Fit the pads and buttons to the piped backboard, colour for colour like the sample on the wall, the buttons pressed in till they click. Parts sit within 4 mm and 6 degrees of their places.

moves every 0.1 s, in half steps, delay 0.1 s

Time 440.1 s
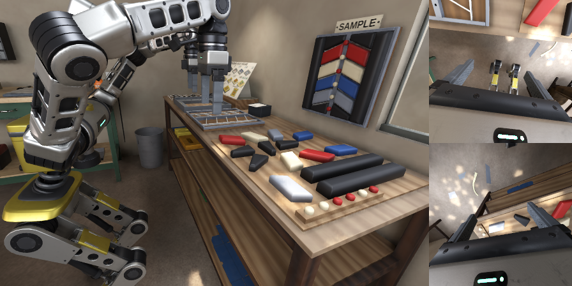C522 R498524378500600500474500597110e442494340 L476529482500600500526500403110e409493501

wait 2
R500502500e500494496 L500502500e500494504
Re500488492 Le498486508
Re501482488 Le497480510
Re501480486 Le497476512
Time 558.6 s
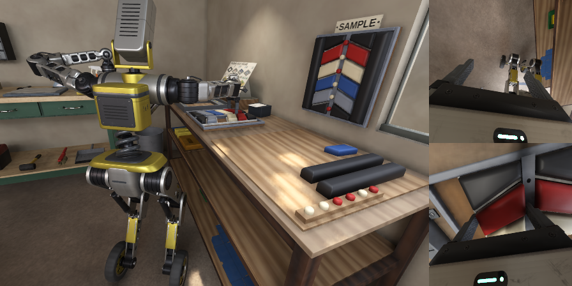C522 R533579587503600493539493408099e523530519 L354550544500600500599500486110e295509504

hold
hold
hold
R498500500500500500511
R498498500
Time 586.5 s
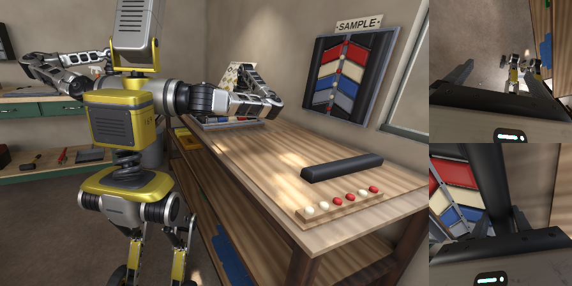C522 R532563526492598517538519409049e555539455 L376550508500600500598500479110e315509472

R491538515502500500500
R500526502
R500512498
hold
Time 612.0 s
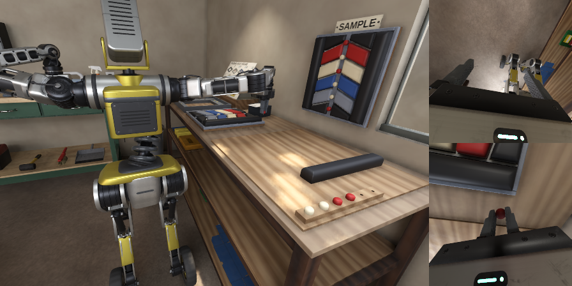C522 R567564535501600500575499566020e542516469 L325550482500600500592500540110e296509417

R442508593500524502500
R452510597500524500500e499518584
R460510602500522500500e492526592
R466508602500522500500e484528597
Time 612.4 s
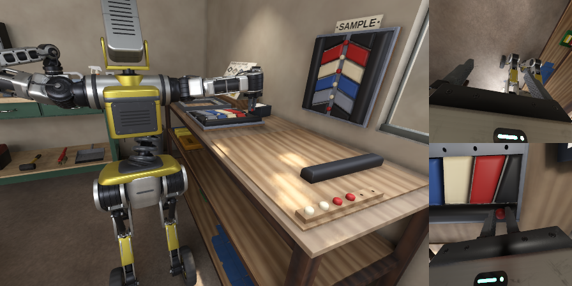C522 R555566558500600500586501551020e542519488 L325550482500600500592500540110e296509417

R474508595500520498500
R483508583502516498500
R490514560502510500500
R496520534500506500500
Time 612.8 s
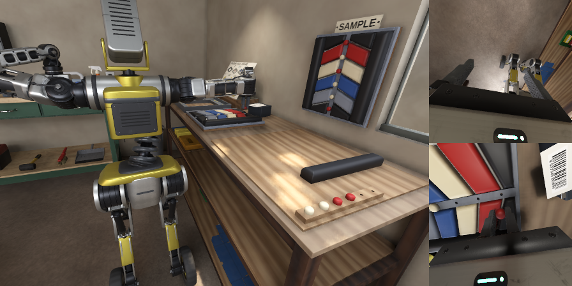C522 R551568575500600500592500540020e537526506 L325550482500600500592500540110e296510417

R499516514
R500510504
hold
hold
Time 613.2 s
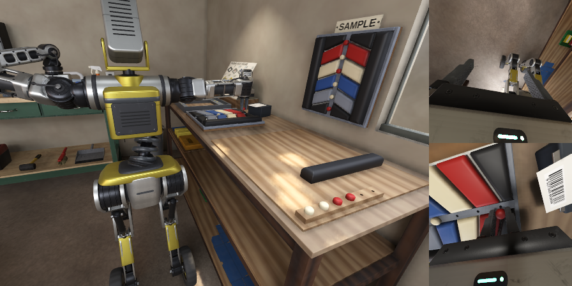C522 R550571577500600500592500538020e536526508 L325550482500600500592500540110e296510417

hold
hold
R500510502
R500520502502500500500
R500524502
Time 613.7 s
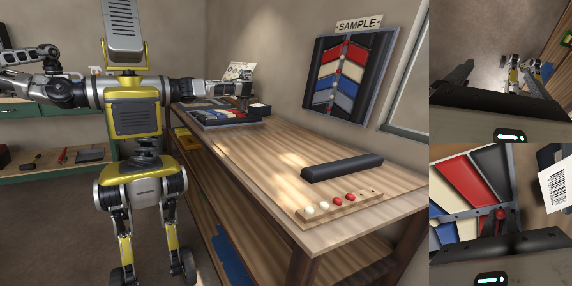C522 R550574578500600500592500539020e536526507 L325550482500600500592500540110e296510417

R500524500
R500524500
R500524500
R500518500
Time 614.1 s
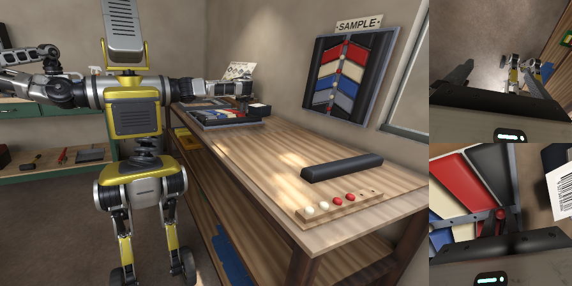C522 R550578578500600501592500538020e537526507 L325550482500600500592500540110e296509417

hold
R500504502
R500496500
R500494500
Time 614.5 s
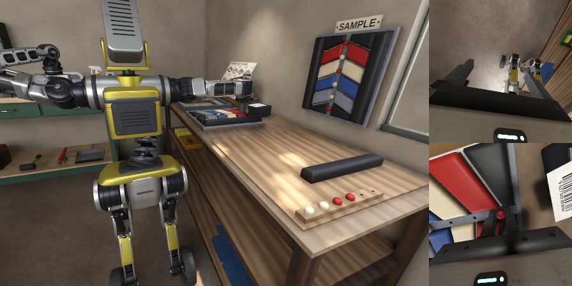C522 R550578578500600500592500539020e537526507 L325550482500600500592500540110e296510417

R500492500
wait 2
R500496502500500500516
R500498502
R500498500
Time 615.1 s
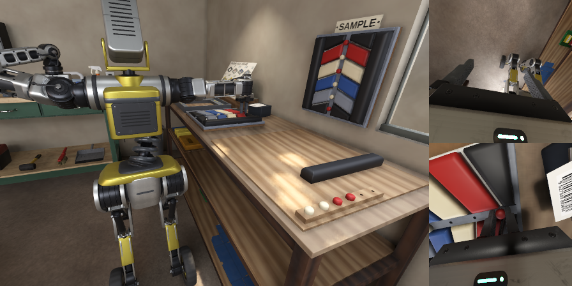C522 R550577578500600501592500538036e537526507 L325549482500600500592500540110e296509417

R500496500
R500476498
R498454498
R498444500
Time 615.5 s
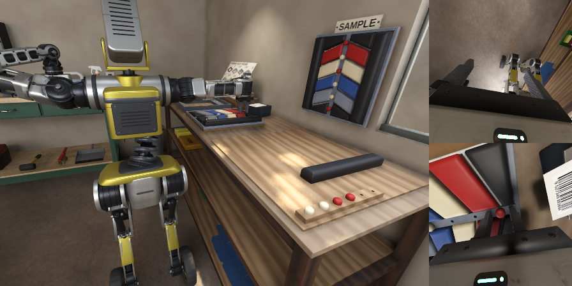C522 R550574578500600500592500539036e536526507 L325550482500600500592500540110e296509417

R500446500
R500468500
R500490500
hold
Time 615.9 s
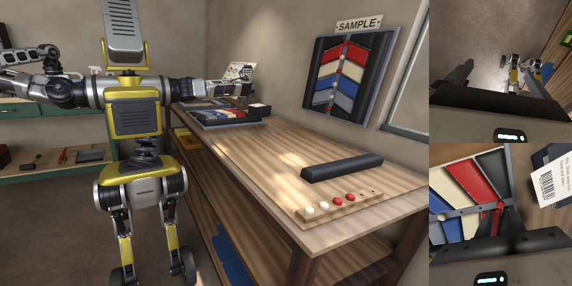C522 R550565578500600500592500539036e536527509 L325550482500600500592500540110e296510417

hold
B499500498
R500500500 B499500492
B500500483
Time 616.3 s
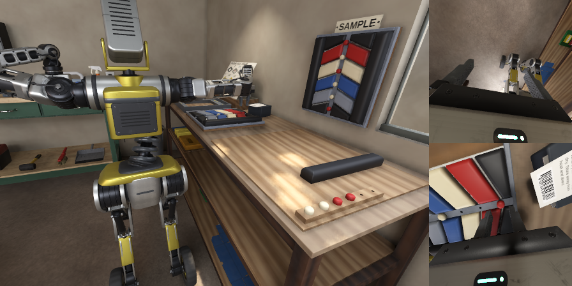C522 R551565576500600500593500538036e536527508 L325550483500600500592500539110e296510418

B501500473
R502500498 B500500464
B500500455
L502500500 B500500448
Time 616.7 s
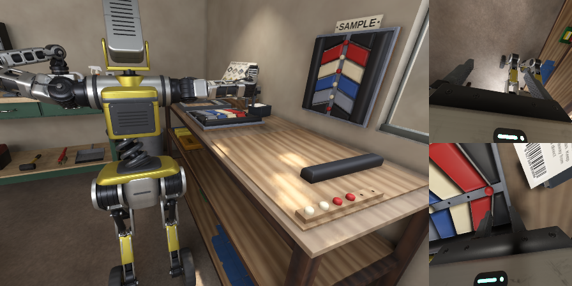C522 R562565565500600500595500530036e543526495 L329550491500600500595500531110e294509432

B500500441
R502500500 L500500502 B500500435
R502500498500502500500 B500500430
B500500426
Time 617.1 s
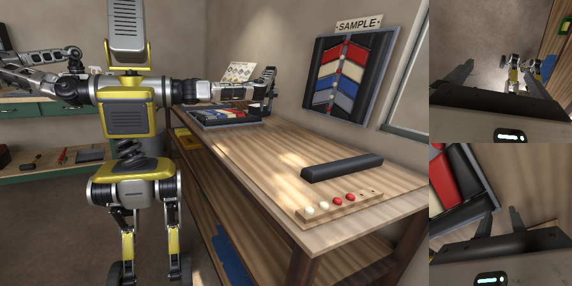C522 R583565537500600500599500512036e551526471 L340550508500600500599500513110e295509457

L502500500 B500500422
R500500498 B500500420
B500500419
B500500418
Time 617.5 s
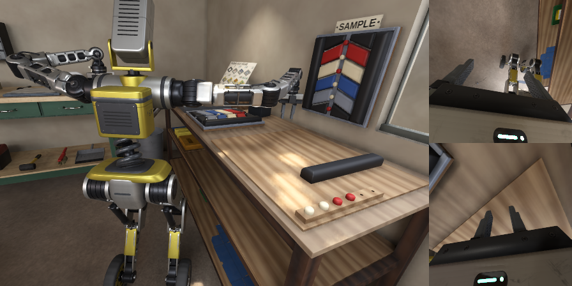C522 R601565496500600500599500487036e554526440 L358550525500600500599500489110e302509487

B500500419
B500500422
B500500425
B500500429
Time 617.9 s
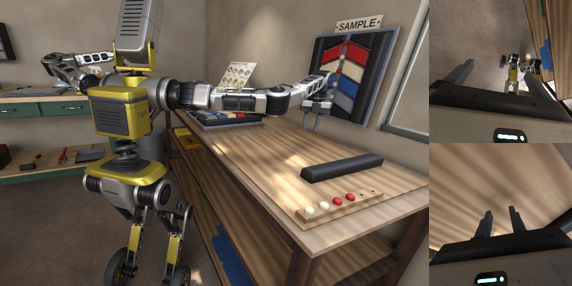C522 R609565452500600500593500464036e550526409 L380550538500600500594500465110e317509515

B500500434
B500500440
R500500502 B500500447
L498500500 B500500454
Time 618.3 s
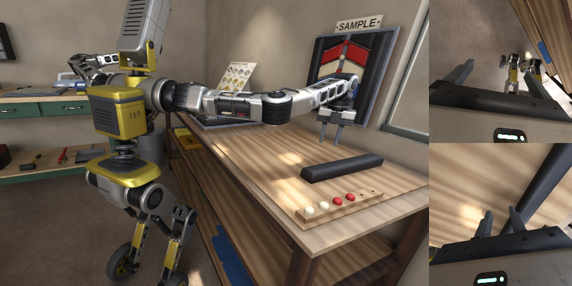C522 R607565416500600500584500446036e541526386 L400550545500600500585500448110e332509533

B500500462
B500500471
R500500502 B500500480
B500500490
